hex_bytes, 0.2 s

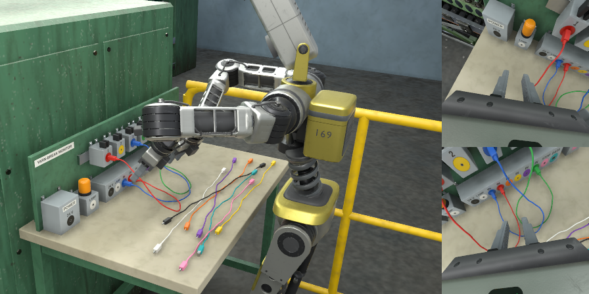R -125 651 1447, -45 81 38, 64 -1 77, 28. L -222 636 1272, -58 81 13, 21 0 98, 29. Base. Camera 809, 2 38 92, 100 -6 0

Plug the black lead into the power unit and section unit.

75CAC6844691803A0EBFC6D58097DE8BF7FC6FFBD7800800800
